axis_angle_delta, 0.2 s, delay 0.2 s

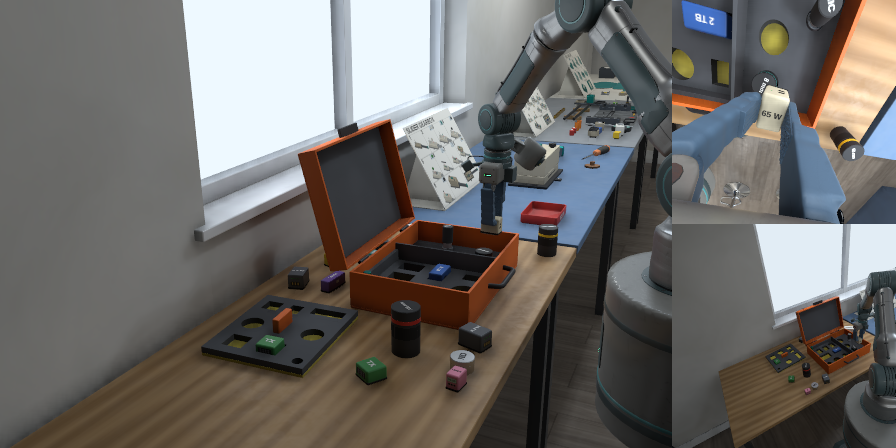R 532 -297 147, 1 -1 -100, 7 -100 1, 29. Base. Camera -122 1194 685, 58 -75 -32, -80 -60 -3

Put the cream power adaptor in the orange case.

position: -1.6 9.5 -2.1; rotation: 0.03 0.07 1.00 3.2; gripper: 0.0
